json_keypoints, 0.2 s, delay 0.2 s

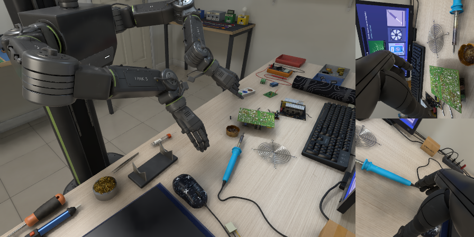R 564 -121 110, 6 13 -99, 92 -40 0, 81, tips 13 -10 103, 18 89 104, 3 90 105, -11 90 102, -24 88 86. L 632 129 166, 37 56 -74, -83 56 0, 61, tips 13 11 103, 13 -89 104, 5 -37 62, -8 -33 56, -18 -33 50. Base. Camera 715 -628 553, -31 76 -57, 93 38 -1
{"right": {"points": [557.4, -136.1, 228.9, 518.0, -100.7, 110.0, 610.3, -140.6, 110.1], "thumb": [12.6, -10.4, 103.3], "index": [17.7, 89.0, 104.3], "middle": [3.3, 89.7, 105.3], "ring": [-10.5, 89.9, 102.2], "little": [-23.6, 87.9, 85.7]}, "left": {"points": [587.2, 62.7, 255.3, 598.4, 152.0, 166.3, 665.3, 106.8, 166.0], "thumb": [12.7, 10.6, 103.2], "index": [13.0, -88.8, 103.9], "middle": [4.8, -36.8, 62.2], "ring": [-8.5, -33.4, 55.7], "little": [-18.2, -32.8, 50.1]}, "base": [0.0, 0.0, 0.000]}

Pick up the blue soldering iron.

{"right": {"points": [556.8, -135.9, 229.3, 517.5, -100.7, 110.4, 609.8, -140.6, 110.5], "thumb": [12.5, -10.3, 103.3], "index": [17.8, 89.0, 104.3], "middle": [3.3, 89.6, 105.3], "ring": [-10.6, 89.9, 102.2]}, "left": {"points": [586.6, 62.7, 255.7, 598.0, 151.9, 166.7, 664.8, 106.8, 166.5], "thumb": [12.6, 10.3, 103.3], "index": [13.6, -89.0, 104.3], "middle": [4.8, -36.8, 62.1], "ring": [-8.5, -33.4, 55.6], "little": [-17.9, -32.5, 51.0]}, "base": [67.3, -92.3, 0.183]}
